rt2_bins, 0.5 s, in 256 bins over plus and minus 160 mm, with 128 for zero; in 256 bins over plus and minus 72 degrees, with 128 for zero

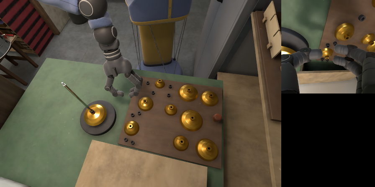R 726 -209 1040, 44 12 -89, 5 99 16, 25, tips 0 -25 158, 15 23 160, -15 23 160. Base. Camera 1039 -103 1624, -47 -7 -88, 5 99 -10

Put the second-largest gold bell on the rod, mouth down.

0 164 211 128 128 128 128 213 128 128 128 128 128 128 128 128 128 128 128 128
